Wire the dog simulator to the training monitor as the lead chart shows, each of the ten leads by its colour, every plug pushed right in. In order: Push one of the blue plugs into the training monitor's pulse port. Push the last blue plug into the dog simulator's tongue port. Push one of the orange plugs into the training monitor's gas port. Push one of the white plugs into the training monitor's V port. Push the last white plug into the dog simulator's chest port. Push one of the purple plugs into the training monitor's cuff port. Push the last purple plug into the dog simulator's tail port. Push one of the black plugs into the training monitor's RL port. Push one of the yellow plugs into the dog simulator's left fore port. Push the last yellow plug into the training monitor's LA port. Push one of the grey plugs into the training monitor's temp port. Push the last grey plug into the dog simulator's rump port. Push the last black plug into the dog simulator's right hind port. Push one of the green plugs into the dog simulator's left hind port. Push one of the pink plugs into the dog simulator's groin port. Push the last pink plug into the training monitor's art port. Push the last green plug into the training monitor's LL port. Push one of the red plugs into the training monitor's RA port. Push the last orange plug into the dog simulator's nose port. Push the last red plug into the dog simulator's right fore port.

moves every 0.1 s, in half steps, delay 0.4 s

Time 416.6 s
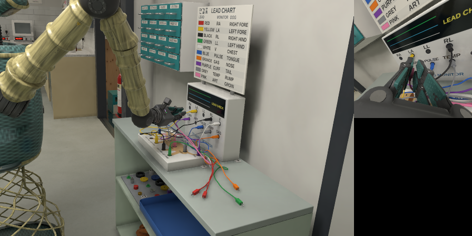C516 R507594597565515575549567445011e445481501

R510520524
R504512518
R502508512
R500504508
hold
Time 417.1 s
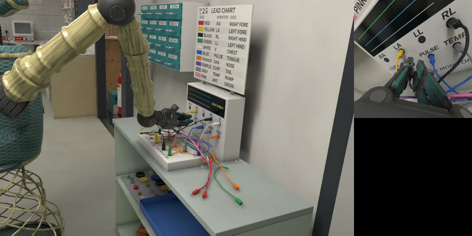C516 R516605609573523564529575441011e454486518

hold
hold
hold
hold
R500498500
